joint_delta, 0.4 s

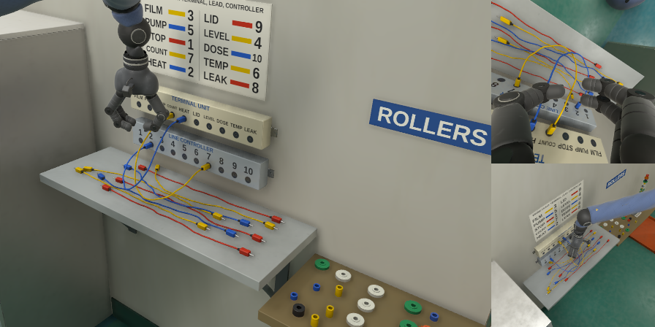R joints 113 27 -118 97 -62 16 36, 833 -86 215, 7 12 -99, -57 82 6, 25, tips 0 -25 159, 15 23 160, -15 23 160. Torso joints 728. Base. Camera 162 -1106 697, 66 61 -43, 70 -72 5

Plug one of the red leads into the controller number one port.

R470461482537549462403501t500500500i500501500m500500500 B500500500
